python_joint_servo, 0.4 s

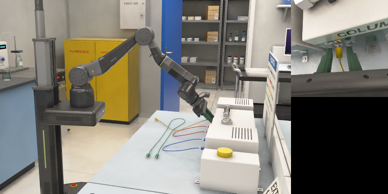R joints 2 65 61 46 16 155, 812 -29 58, 67 18 -72, -16 -91 -37, 28. Torso joints 481. Base. Camera 637 -1873 598, -10 97 -22, 99 11 1
arm.servo_j([0.040, 1.131, 1.065, 0.811, 0.285, 2.700])
arm.gripper.move(0.028)
torso.move(0.481)
base.move(0.000, 0.000, 0.000)

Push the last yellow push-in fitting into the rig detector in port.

arm.servo_j([0.058, 1.019, 1.180, 0.882, 0.382, 2.491])
